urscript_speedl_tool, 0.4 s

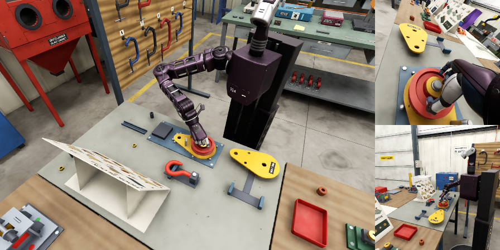R 94 730 612, 23 97 9, 41 -1 -91, 40, tips 13 3 97, 13 76 98, 5 37 62, -8 34 55, -18 34 49. Base. Camera 787, 1 71 71, 100 -2 0

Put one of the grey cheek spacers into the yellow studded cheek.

speedl(in_tool([0.020, 0.000, -0.079, 0.00, 0.00, 0.00]), a=5)
rq_move(128)
set_thumb([0.000, 0.000, 0.000])
set_index([0.000, 0.000, 0.000])
set_middle([0.000, 0.000, 0.000])
set_ring([0.000, 0.000, 0.000])
set_little([0.001, -0.001, 0.003])
set_base([0.000, 0.000, 0.000])
